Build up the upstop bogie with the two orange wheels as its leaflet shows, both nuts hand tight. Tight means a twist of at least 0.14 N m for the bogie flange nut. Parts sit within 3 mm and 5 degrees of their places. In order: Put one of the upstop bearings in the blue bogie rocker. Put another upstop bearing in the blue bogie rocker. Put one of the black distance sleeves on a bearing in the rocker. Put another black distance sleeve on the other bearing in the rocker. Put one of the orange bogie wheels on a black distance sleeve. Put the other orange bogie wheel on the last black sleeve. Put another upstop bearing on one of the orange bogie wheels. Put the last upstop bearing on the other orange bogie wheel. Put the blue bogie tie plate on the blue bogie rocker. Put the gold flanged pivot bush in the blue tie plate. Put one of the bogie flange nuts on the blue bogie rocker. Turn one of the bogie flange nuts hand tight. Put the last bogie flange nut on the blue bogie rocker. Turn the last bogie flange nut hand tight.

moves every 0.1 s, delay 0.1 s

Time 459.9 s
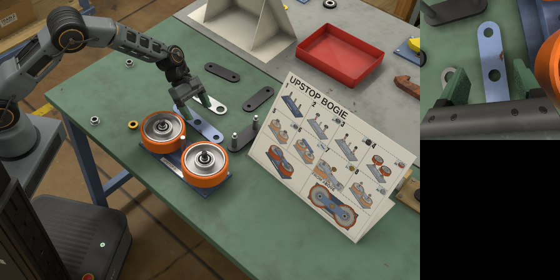C551 R488791521546574451427500432070e401705519

hold
R502506498
R503513496
R503518496
R502518497
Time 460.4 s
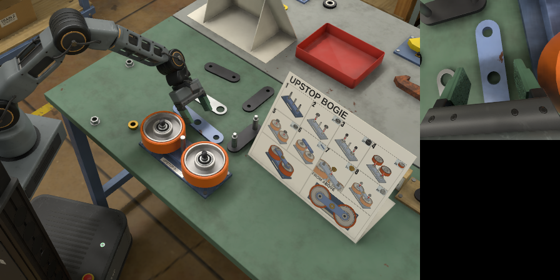C551 R489796520546574451427500432070e403708519

R501516498
R500512499
R500507500
R500502500
hold
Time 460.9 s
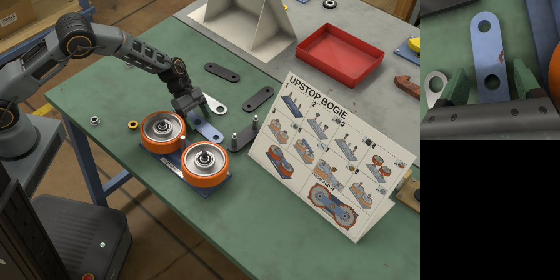C551 R489801520546574451427500432070e405711519

R499500500500501500465
hold
hold
hold
hold
hold
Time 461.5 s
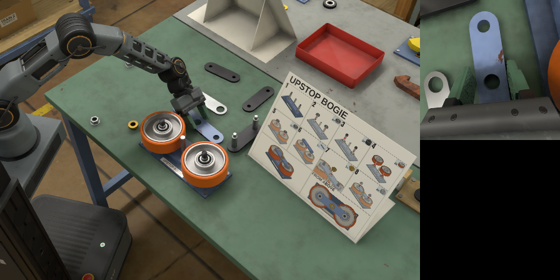C551 R489801520545574451426500433048e405711519

hold
hold
R501491500
R501481499500499500500
R500468498
R498460496500499499500
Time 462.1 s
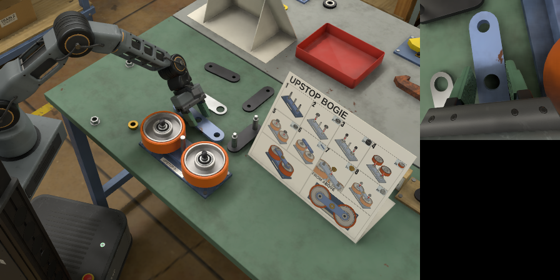C551 R489795519546574451427500432048e403707518

R498455492500497499500
R497453487500496500500
R496452482500496500500
R495455479500496500500
R493465470
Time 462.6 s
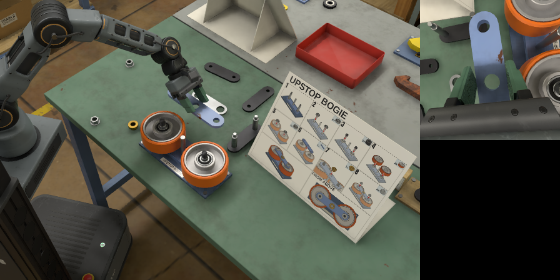C551 R487768510549575455433501426048e391693510

R490475461
R489487455
R488495453500502500500
R489503457500503500500
R490508464
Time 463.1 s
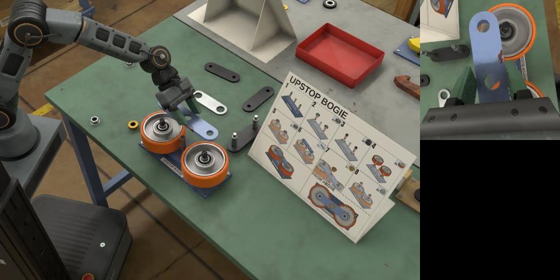C551 R481766485548575454431501428048e384686500

R494512479
R497513493500501500500
R499508500
hold
hold
